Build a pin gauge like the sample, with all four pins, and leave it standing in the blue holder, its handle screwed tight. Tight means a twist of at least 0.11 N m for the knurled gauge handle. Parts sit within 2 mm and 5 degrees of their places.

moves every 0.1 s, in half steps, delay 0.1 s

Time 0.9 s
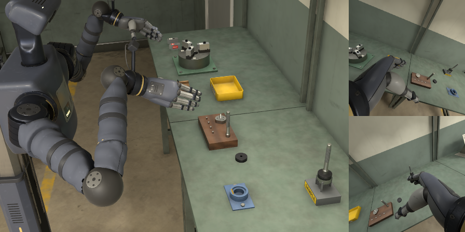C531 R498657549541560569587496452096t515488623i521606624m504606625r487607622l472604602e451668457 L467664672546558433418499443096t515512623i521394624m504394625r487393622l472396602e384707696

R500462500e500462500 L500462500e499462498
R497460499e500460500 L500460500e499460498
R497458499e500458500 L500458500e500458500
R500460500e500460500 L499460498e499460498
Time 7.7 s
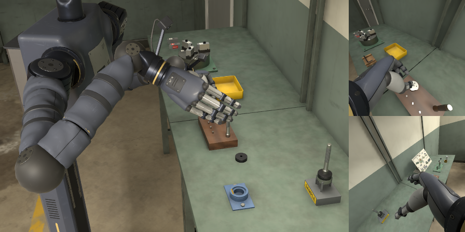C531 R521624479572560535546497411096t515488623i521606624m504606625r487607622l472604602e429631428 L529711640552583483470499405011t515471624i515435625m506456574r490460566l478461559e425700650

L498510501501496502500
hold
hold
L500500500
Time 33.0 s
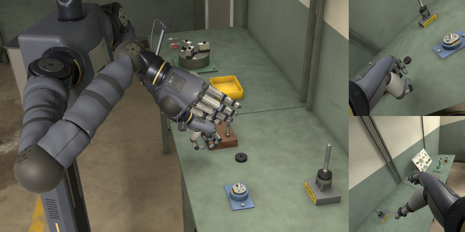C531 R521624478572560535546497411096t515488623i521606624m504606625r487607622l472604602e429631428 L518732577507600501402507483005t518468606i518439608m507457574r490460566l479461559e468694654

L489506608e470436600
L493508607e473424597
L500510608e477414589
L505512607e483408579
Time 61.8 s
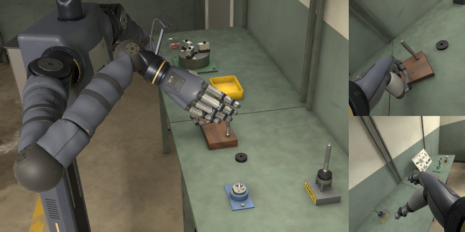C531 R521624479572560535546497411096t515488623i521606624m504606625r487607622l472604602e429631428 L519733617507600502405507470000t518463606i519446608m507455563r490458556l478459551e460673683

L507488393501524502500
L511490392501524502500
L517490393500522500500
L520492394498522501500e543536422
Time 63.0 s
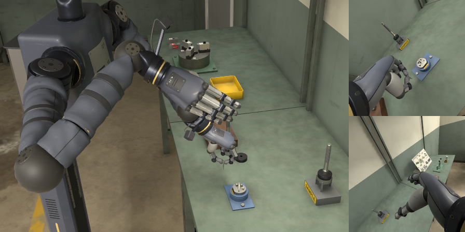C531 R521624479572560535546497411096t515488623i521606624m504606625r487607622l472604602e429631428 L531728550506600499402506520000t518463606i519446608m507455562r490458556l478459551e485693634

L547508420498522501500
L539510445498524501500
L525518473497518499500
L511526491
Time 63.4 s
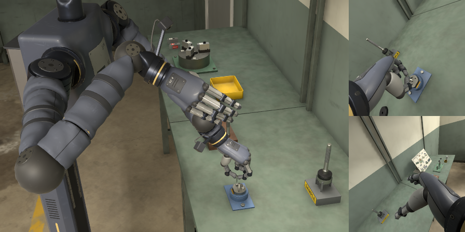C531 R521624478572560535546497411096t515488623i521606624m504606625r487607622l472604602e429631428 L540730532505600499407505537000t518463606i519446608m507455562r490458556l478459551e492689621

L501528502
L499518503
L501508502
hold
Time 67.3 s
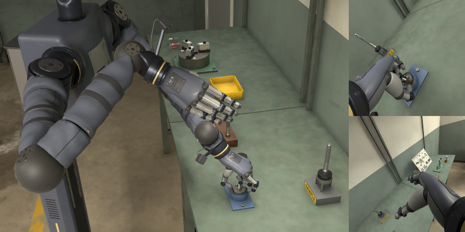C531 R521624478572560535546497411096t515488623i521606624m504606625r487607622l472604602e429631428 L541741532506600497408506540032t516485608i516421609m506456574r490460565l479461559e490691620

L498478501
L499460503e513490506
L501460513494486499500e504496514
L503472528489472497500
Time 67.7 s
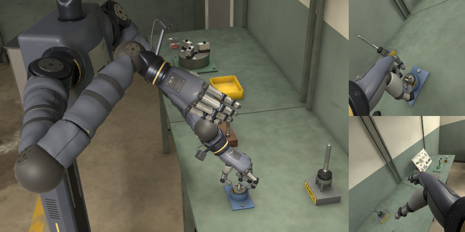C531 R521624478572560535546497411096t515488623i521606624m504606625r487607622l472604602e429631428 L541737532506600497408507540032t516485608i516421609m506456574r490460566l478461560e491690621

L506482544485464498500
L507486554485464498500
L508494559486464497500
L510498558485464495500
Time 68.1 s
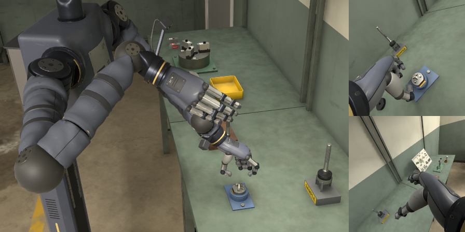C531 R521624478572560535546497411096t515488623i521606624m504606625r487607622l472604602e429631428 L543732540509599489402511516032t516485608i516421609m506456574r490460566l478461560e487693626

L510504558483464496500
L508506556485464498500e472512527
L507510557486464497500e472510524
L508510556486464497500e470510521
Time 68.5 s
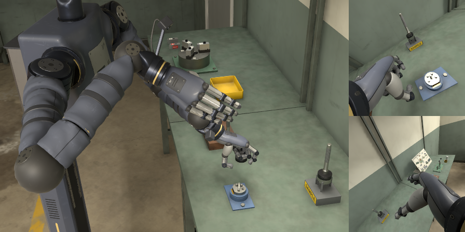C531 R521624478572560535546497411096t515488623i521606624m504606625r487607622l472604602e429631428 L545732551515597481401513492032t516485608i516421609m506456574r490460566l478461560e480696633

L508514559485462498500e468512517
L507516557485464498500e467512515
L507516554486464497500e468510513
L507516554486464497500e471508511
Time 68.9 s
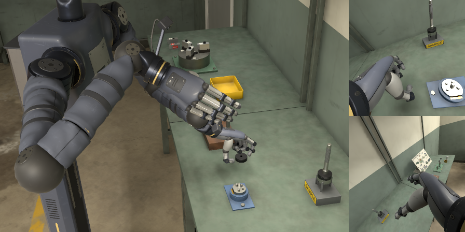C531 R521624479572560535546497411096t515488623i521606624m504606625r487607622l472604602e429631428 L547735564523594475409512460032t516485608i516421609m506456574r490460566l478461560e473699637

L507520554485464498500
L507522554485464498500
L507526550486464497500
L506528548486464497500
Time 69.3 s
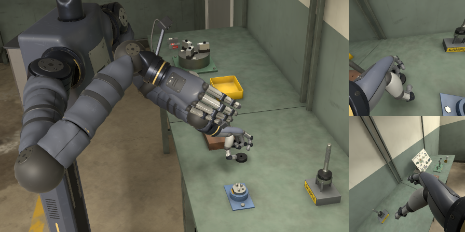C531 R521624479572560535546497411096t515488623i521606624m504606625r487607622l472604602e429631428 L549738574531591472421508439032t516485608i516421609m506456574r490460566l478461560e466701639

L505524535483464496500
L502518522486466497500e486508481
L500512512492478498500e496504486
L500510504
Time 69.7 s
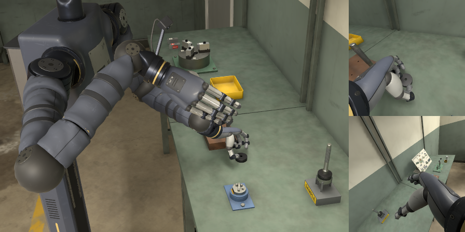C531 R521624479572560535546497411096t515488623i521606624m504606625r487607622l472604602e429631428 L551743583541586471440502420032t516485608i516421609m506456574r490460566l478461560e462703637

hold
L500502500
hold
hold
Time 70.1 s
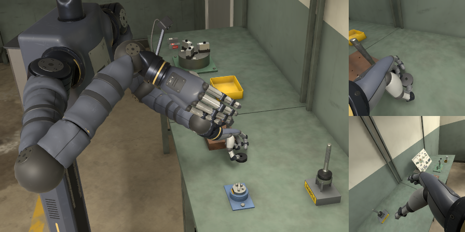C531 R521624479572560535546497411096t515488623i521606624m504606625r487607622l472604602e429631428 L551745584543586472446500416032t516485608i516421609m506456574r490460566l478461560e461703636

hold
L500512500
L498522501
L498524501
L500520500
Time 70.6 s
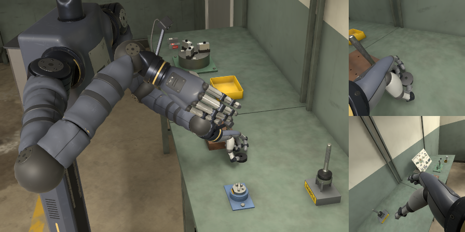C531 R521624478572560535546497411096t515488623i521606624m504606625r487607622l472604602e429631428 L551747584543586472446500416032t516485608i516421609m506456574r490460566l478461560e461703636

L500512500
hold
hold
Lt501495498i501505498
hold
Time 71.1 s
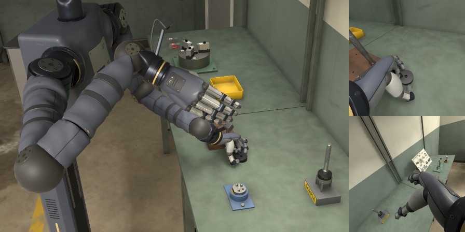C531 R521624479572560535546497411096t515488623i521606624m504606625r487607622l472604602e429631428 L551750584543586472445500416032t516485608i516421609m506456574r490460566l478461560e461703635

Li500504499
Lt499500500i500505500
Lt500498500i500502500
Lt500491498i501508497m500500498r500500498l501500498
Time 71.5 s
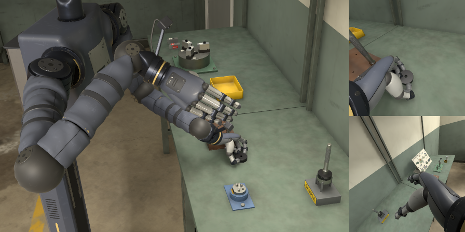C531 R521624478572560535546497411096t515488623i521606624m504606625r487607622l472604602e429631428 L551750584543586472445500416026t516482607i516426608m506456574r490460566l478461560e461703635

Lt501485496i502513495m500500497r500500497
Lt501484496i502514495m500500497r500500497l501500497
Li503515495m500500497r500500497
Lt502484495m500500497r500500497l501500497
Lt501486496i502514495m500500497r500500497
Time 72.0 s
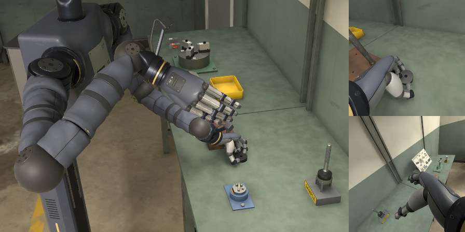C531 R521624479572560535546497411096t515488623i521606624m504606625r487607622l472604602e429631428 L551750584543586472445500416024t516480607i517426607m506456570r490460562l479461557e461703635

Lt500491497i500509497m500500497r500500497l500500498
Lt500493498i500507498m500500497r500499497l500500498
L500496500m500500497l500499498
L500490500m500500497r500499498
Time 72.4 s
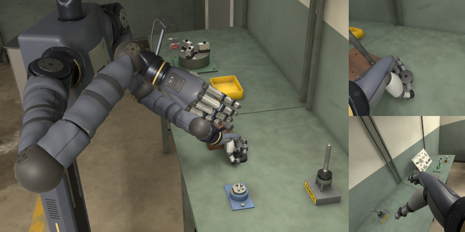C531 R521624478572560535546497411096t515488623i521606624m504606625r487607622l472604602e429631428 L551750584543586472445500416024t516480607i516427607m506456566r490460559l479461554e461703635

L498476489500506500500m500499498r500499499l500499499
L497460472500518500500
L492450449500526500500e516494507
L489448429500528500500t500491497i501508497r499499499l500499499e522496494
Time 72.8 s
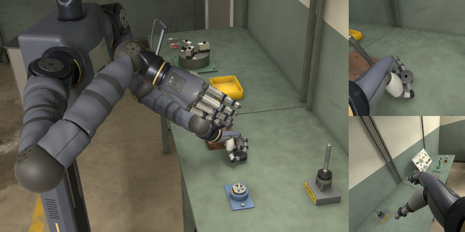C531 R521624479572560535546497411096t515488623i521606624m504606625r487607622l472604602e429631428 L550745581541586469441500420024t516480607i516427607m506455563r490459557l479460552e461703636

L486452417500528500500t501489497i502510497e521498477
L486458408500528500500t501488496i502511496r500499499l500499499e522500468
L485466403500528500500t501486496i502513495e524500462
L485472403500530500500t501485495i502514494r500499500e524498459
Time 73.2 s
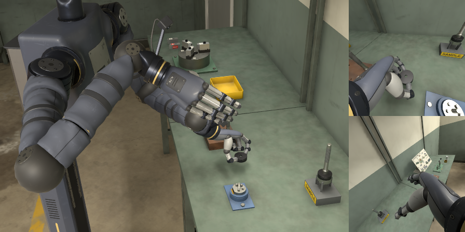C531 R521624479572560535546497411096t515488623i521606624m504606625r487607622l472604602e429631428 L547735564534586462425500434024t516480607i517427607m506455563r490458556l478459551e466702632

L484480402500530500500t501484495i502515494e522496456
L484490402498528501500e523494453
L487498414498528501500
L492508437500530500500
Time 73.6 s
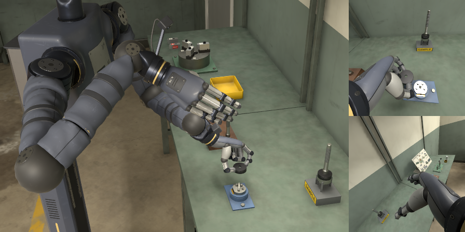C531 R521624479572560535546497411096t515488623i521606624m504606625r487607622l472604602e429631428 L543731542525586455413500451024t517480607i516427607m506455563r490457556l478458551e471702622

L495514465499522498500
L498518489500510500500
L500516500
L500510500
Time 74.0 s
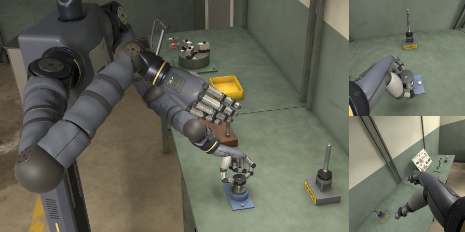C531 R521624478572560535546497411096t515488623i521606624m504606625r487607622l472604602e429631428 L542734533518586452406500465024t517480607i516427607m506455563r490457556l478458551e473701620

L498506501
hold
hold
hold
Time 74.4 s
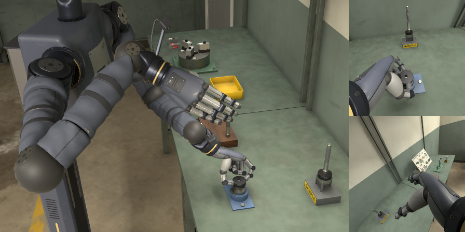C531 R521624478572560535546497411096t515488623i521606624m504606625r487607622l472604602e429631428 L542735533518586452406500465024t517480607i516427607m506455563r490457556l478458551e473701619

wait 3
L500504500
L498508501503500501500
L498512501
L500510500
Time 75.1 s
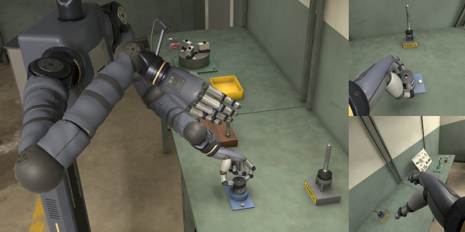C531 R521624478572560535546497411096t515488623i521606624m504606625r487607622l472604602e429631428 L542736533518586453406500465024t517480607i516427607m506455563r490457556l478458551e473701619

L500510500
L500508500
L498508501
L498508501
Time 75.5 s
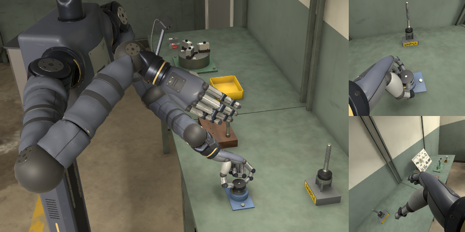C531 R521624478572560535546497411096t515488623i521606624m504606625r487607622l472604602e429631428 L542739533518587453406500465024t517480607i516427607m506455563r490457556l478458551e472701619

L500508500
L500506500
hold
hold
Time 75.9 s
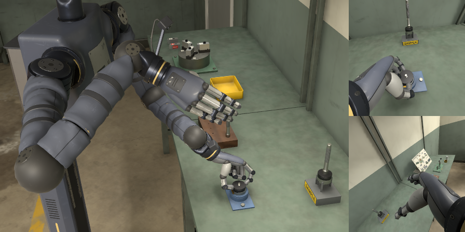C531 R521624478572560535546497411096t515488623i521606624m504606625r487607622l472604602e429631428 L542740533518587453406500465024t517480607i516427607m506455563r490457556l478458551e472701619

hold
L500500500t500485496i502514497
Lt501492505i500506508m500500501
Lt499504515i498487517m500501505r500501502l500501501
Lt499522517i497472514m500502508r500502506l500500503
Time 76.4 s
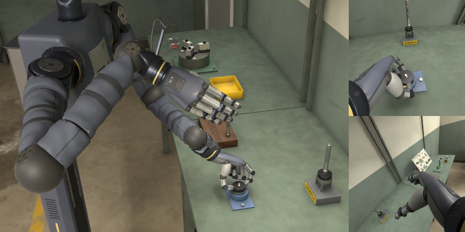C531 R521624479572560535546497411096t515488623i521606624m504606625r487607622l472604602e429631428 L542740533518587453406500465024t516480607i516427609m506455563r490457556l478458551e472701619

Lt498528510i499474506m500500506r500502508l501502506
Lt501524501i502487500m500500506l501502507
Lt500512498i502494499r500501504
Lt500506498r500500502
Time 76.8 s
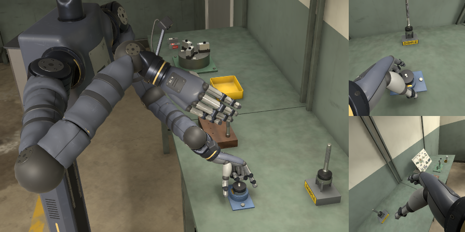C531 R522624478572560535546497411096t515488623i521606624m504606625r487607622l472604602e429631428 L542741533518587453406500465064t516506625i514398625m506456571r490459564l479461557e472701619

Lt499503499l500500501
L500484500t499490501i499508501
L500456500t499486501i499512501e513494506
L499440510503502501500t500487500i500511500
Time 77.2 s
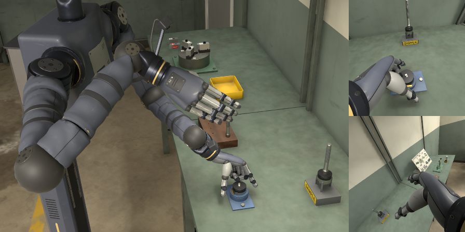C531 R521624479572560535546497411096t515488623i521606624m504606625r487607622l472604602e429631428 L541739533518587453406500465066t515509624i515399625m506456574r490459566l478461559e472701619

L499444529509502504500t500490500i500506499
L500448549513502506500t500487500i500508499
L500448566515502505500t500487500i500511500
L499450578515504505500t500489500i500511500e519486554
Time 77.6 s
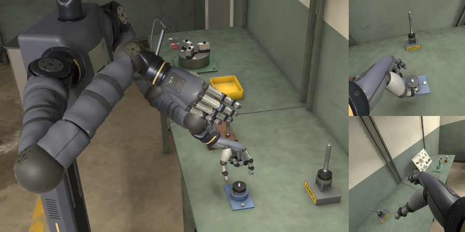C531 R521624478572560535546497411096t515488623i521606624m504606625r487607622l472604602e429631428 L541727539515589458406500466042t515492625i515412626m506456574r490459566l478461559e475700623

L500454584515504505500t500491500i500512500e518482560
L500458587515502505500t500492500i500512500e515482559
L500464587515502505500t500493500i500506500e511480559
L498466588516502507500t500497500i500505500e509478560
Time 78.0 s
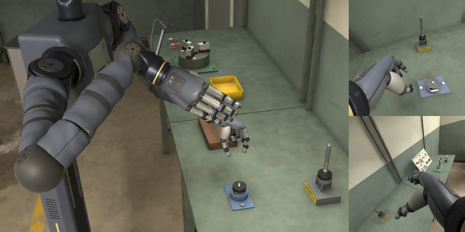C531 R521624479572560535546497411096t515488623i521606624m504606625r487607622l472604602e429631428 L541717557512594468405501468021t515478625i515428626m507456574r490459566l478461559e479696635

L498468588516502507500t500501500i500502500e507474561
L498472588515504505500t501494498i501509498m500500499r500500499l500500499
L499474590515504505500t500498500i500501500m500500501r500501500l501500500
L500476592515502505500
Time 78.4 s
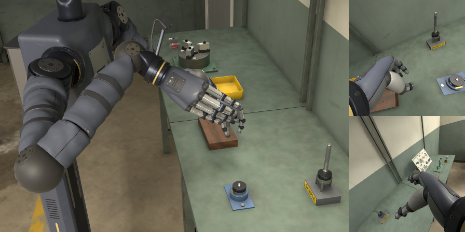C531 R521624478572560535546497411096t515488623i521606624m504606625r487607622l472604602e429631428 L541711576508597478405501470015t515475624i515434625m507456574r490459566l478461559e480691649

L500480592515502505500r500500501l500500501
L498486593516502507500
L498492593516502507500e485456570
L498500581515502505500
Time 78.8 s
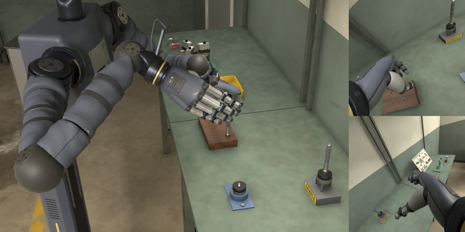C531 R521624479572560535546497411096t515488623i521606624m504606625r487607622l472604602e429631428 L540706597504599489404500472014t515474625i515433626m507457575r490460566l479461560e478684663

L499508559515502505500
L499512533512502504500
L501512513
L501508502
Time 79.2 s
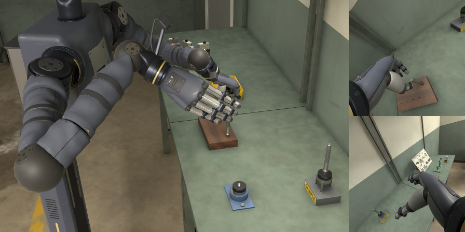C531 R521624479572560535546497411096t515488623i521606624m504606625r487607622l472604602e429631428 L540707610500600498404500473014t515474625i515433626m507457575r490460566l478461560e475678672

L500504500
hold
hold
hold
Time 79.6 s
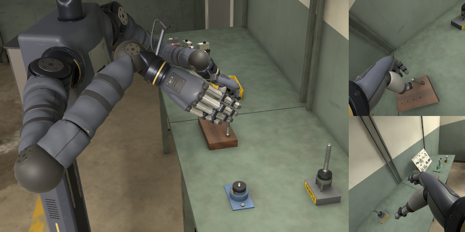C531 R521624478572560535546497411096t515488623i521606624m504606625r487607622l472604602e429631428 L540709611500600500404500474014t515474625i515433626m507457575r490460566l478461560e475678672

hold
L500520500t500497500i500502500
L499540498t500498500
L497544499
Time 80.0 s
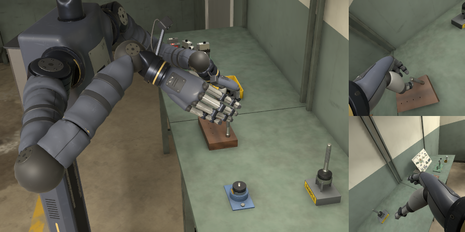C531 R521624478572560535546497411096t515488623i521606624m504606625r487607622l472604602e429631428 L540712611500600500404499474012t515472625i515434626m507457575r490460566l478461560e474678672

L498534501
L500518500
hold
L500502500
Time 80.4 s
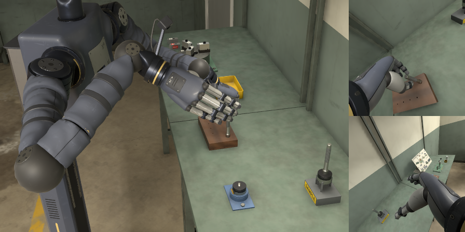C531 R521624479572560535546497411096t515488623i521606624m504606625r487607622l472604602e429631428 L540718611500600500404500474011t515472625i515435626m507457575r490460566l478461560e472680672

hold
Lt500495500i500505500
Li500506500
Lt500495500i501506500
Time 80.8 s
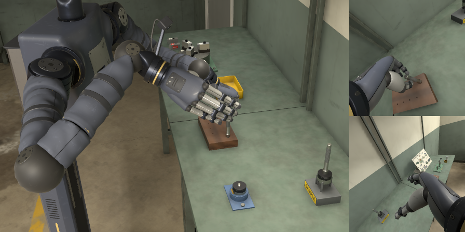C531 R521624479572560535546497411096t515488623i521606624m504606625r487607622l472604602e429631428 L540718611500600500404500474010t515471625i515436626m507457575r490460566l478461560e472680672

Lt500495500i501506500
Lt500495500i501506500
Lt500497499i500504499m500500499
Lt500493497i501508497m500500498r500500498l501500498
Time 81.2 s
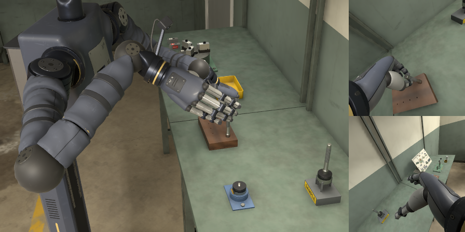C531 R521624479572560535546497411096t515488623i521606624m504606625r487607622l472604602e429631428 L540718611500600500404500474002t515466625i516442627m507456575r490460566l478461560e472680672

L500500500t501489496i502511495m500500497r500500497l501500497
Lt501488496i502511496m500500497r500500497
Lt501487496i502512496m500500497r500500497l501500497
Lm500500497r500500497
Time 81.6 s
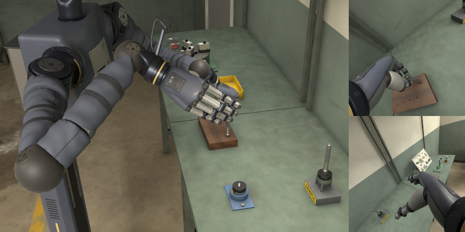C531 R521624479572560535546497411096t515488623i521606624m504606625r487607622l472604602e429631428 L540718611500600500404500474001t515466624i516443625m507456572r490460564l479461557e472680672

Lm500500497r500500497l500500498
Lm500500497r500500497l500500498
L500496500
L500484500t502487496m500500497r500499497l500499498
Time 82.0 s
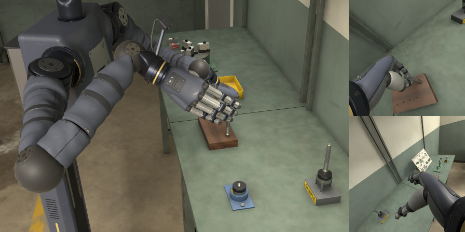C531 R521624479572560535546497411096t515488623i521606624m504606625r487607622l472604602e429631428 L540718611500600500404500474001t515466624i516443626m507456568r490460560l479461554e472680672

L500470496500502500500
L500466477500506500500m500500497l500499498
L500470453502510499500r499499499
L502476431500512500500
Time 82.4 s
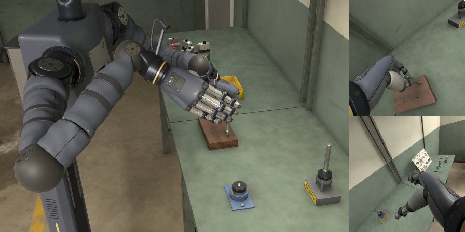C531 R521624479572560535546497411096t515488623i521606624m504606625r487607622l472604602e429631428 L540712607500600500403500476001t515466624i516443626m507456564r490459557l479460552e474680671

L504480418500514500500m500499499r500499499l500499499e544518442
L502484412500514500500e544518438
L500486413500514500500e541518433
L500488413500512500500r499499499e537516430
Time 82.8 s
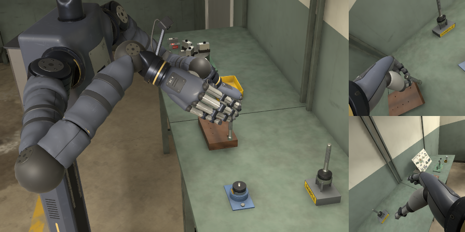C531 R521624478572560535546497411096t515488623i521606624m504606625r487607622l472604602e429631428 L540708590500600500401500486002t515466624i516443626m507455563r490458556l478459551e482684659

L500492413500512500500e534512430
L502494412500514500500e530508430
L502494412499514498500e527506429
L500494413499512498500e525502430
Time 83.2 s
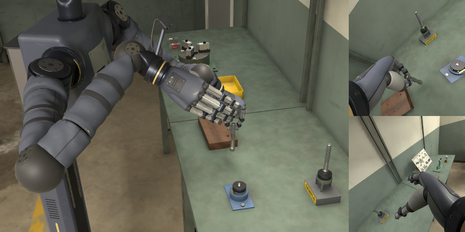C531 R521624479572560535546497411096t515488623i521606624m504606625r487607622l472604602e429631428 L541707571500600500400500496002t515466624i516443626m507455563r490458556l478458551e490687643

L500496413500512500500e523500430
L502498412498514501500e521496431
L501500410498514501500e517494433
L500502413499512498500
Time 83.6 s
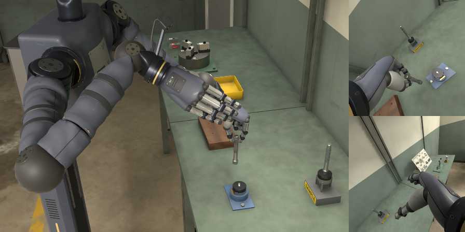C531 R521624479572560535546497411096t515488623i521606624m504606625r487607622l472604602e429631428 L541706554500600500400500504002t515466624i516443626m507455563r490458556l478458551e495687628

L501504417499512498500
L501508433500514500500t503488497r500499500
L501508455500512500500
L499510479499508498500
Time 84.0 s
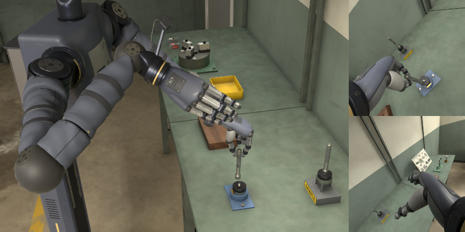C531 R521624478572560535546497411096t515488623i521606624m504606625r487607622l472604602e429631428 L541708536500600501401500515002t515466625i516443626m507455563r490457556l478458551e497685615

L500510496
L498508501
L500504500
L500502500
